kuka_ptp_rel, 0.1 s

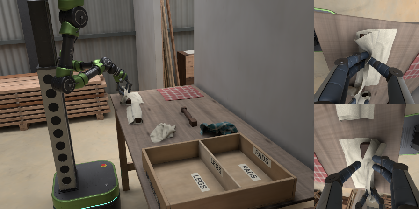R joints -41 -27 130 -35 -62 -130, 355 -79 81, 22 5 -97, -97 5 -22, 26, tips 0 -22 146, 12 21 147, -12 21 147. L joints -36 -28 125 -32 -50 -133, 371 76 54, 26 -11 -96, 97 -1 26, 0, tips 0 9 143, 12 -4 145, -12 -3 146. Torso joints 704. Base. Camera 104 -1969 685, 23 91 -35, 97 -26 -4

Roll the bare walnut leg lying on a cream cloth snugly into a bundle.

R: PTP_REL {A1 -0.08, A2 -0.28, A3 0.21, A4 -0.08, A5 0.02, A6 0.13}
